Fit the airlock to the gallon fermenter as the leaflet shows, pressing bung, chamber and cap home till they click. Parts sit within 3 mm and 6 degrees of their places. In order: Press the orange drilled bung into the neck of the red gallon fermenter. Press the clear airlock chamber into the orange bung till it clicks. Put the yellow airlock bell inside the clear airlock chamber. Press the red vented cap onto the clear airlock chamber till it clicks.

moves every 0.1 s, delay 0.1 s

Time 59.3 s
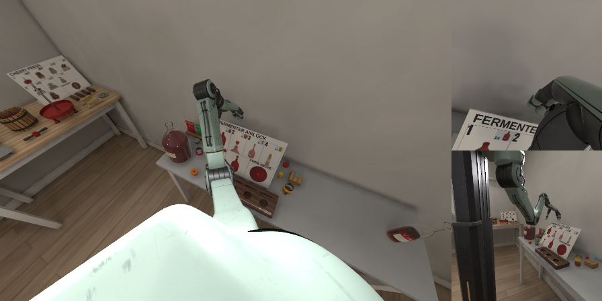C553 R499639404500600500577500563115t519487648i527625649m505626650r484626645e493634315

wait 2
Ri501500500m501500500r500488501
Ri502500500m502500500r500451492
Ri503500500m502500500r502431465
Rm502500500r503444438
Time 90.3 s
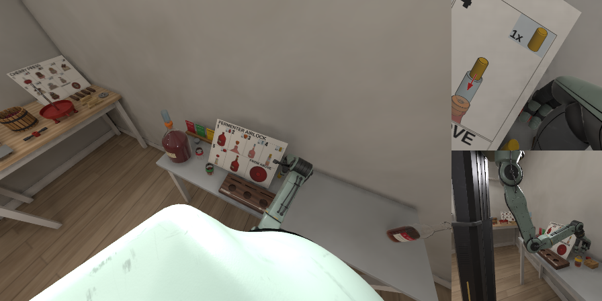C553 R583695364491599506551500586044t520524648i531588650m508588650r487548579e529664266

R500517499t500501500i500498500m500498500
R500521500t500503500
R501519500t500508499i500496499m500496499r500500498
R500518500t500502500i500499500m500498500r500500501
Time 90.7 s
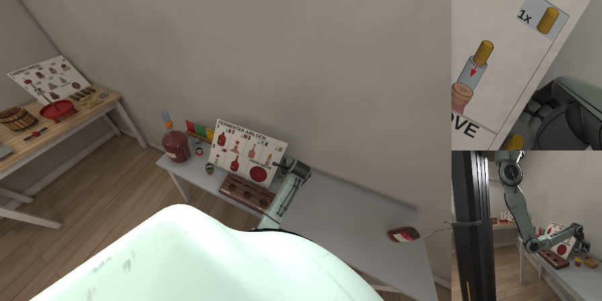C553 R583701364491599506551500586042t520526648i531586650m508586650r487548579e528665264

R500515500t500504500i500497500m500497500r499500500
R499508500t501510498i500494499m499494498r500501497
R500503499t500498500i500501500m500501500r500500501
Rr500500502
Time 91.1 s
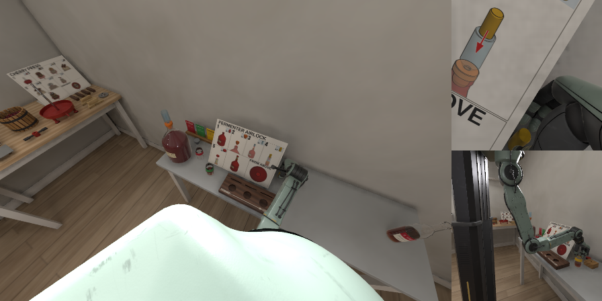C553 R583707364491599506551500586030t520533648i531582649m508582649r486549578e527665263

hold
Rt500499501i500499500m500499500
R499499501t500502500i500499500r500500499
Rt501510499i500496500m500495499r500500497
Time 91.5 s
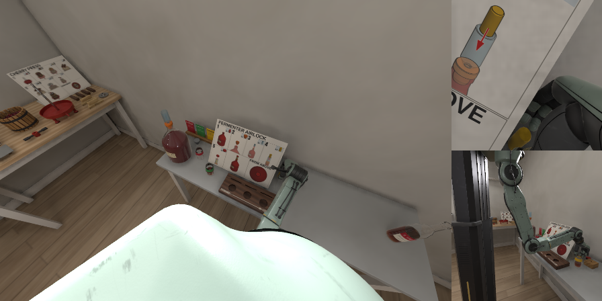C553 R583707363491599506551500586037t520528648i531584650m508584650r486549580e527665263

Rt500500501i500501500m500501500r501500500
Rt500505499i500498499m500498499r501500500
Rt499498501i500499501m500500501r500500502
Rt500503501i500496501m500495501
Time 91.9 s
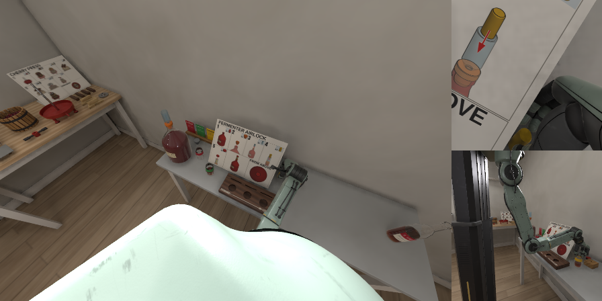C553 R583707364491599506551500586031t520533648i531583649m508582649r487549579e527665263

Rt500505501i500493501m500493501
Rm500495500
Rt500506499i500493499m500494499
Rt500508498r500500499
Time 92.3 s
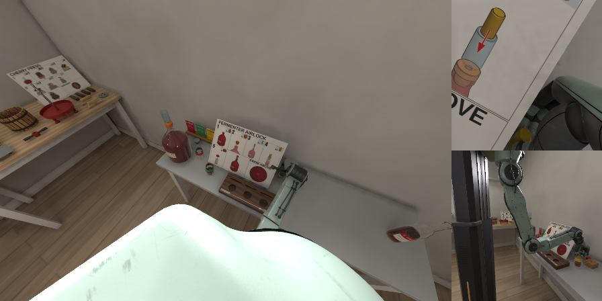C553 R583707364491599506551500586019t520538649i531576651m508576650r487549580e527665263

Rt501519494i499491497m499491497r500500496
R500499499t503529489i498486495m499487494
R500490496t503527489r500500496
R501479492500498500500t503525490r500500497
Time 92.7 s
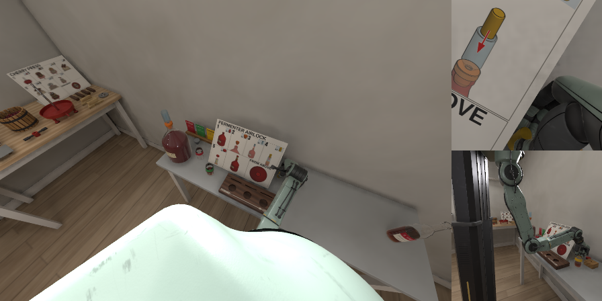C553 R583707364491599506551500586013t520541648i531573650m508574650r487549577e527665263

R501467485500496500500t502524491r500500497
R500459478499495500500t502523492r500500497
R498454476499494501500t502522492i497487496r500501497
R495452478499493501500i497488496m500489495r500501497
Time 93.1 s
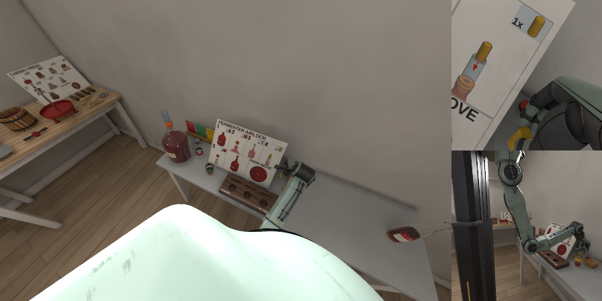C553 R583693357491599505547499588013t520541648i531573650m508573650r487549573e527665262

R489451481499493501500t502521493r500501497
R482452485499493501500t502520493i498489496m499490496r500501497
R474456492499493500500r500501498
R466461501499493501500r500502499
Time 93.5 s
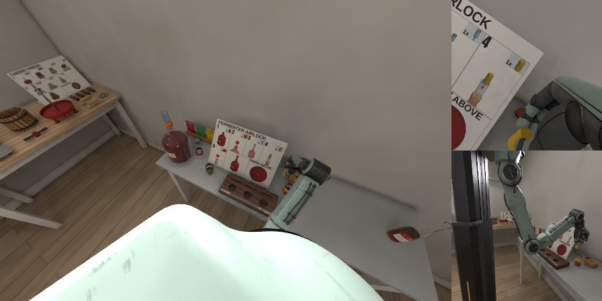C553 R578672349491599505538499593013t520541648i530573650m508573650r487550569e530665263

R459468509499494501500t502519494
R455475515499494501500m500490496
R453481520500493501500t502520493
R453484523500493501500
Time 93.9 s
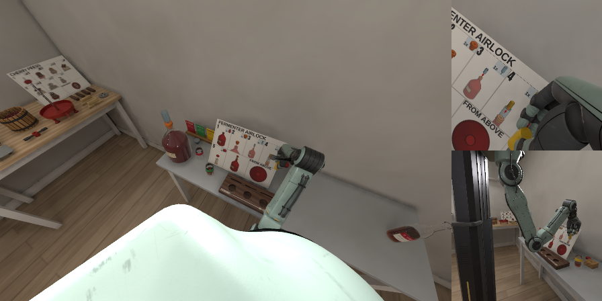C553 R561658351491599503529500596013t520541648i530573650m507573649r487552568e529663269

R452486523500493501500
R453487524500493501500
R453488524500493501500
R453487524500494500500
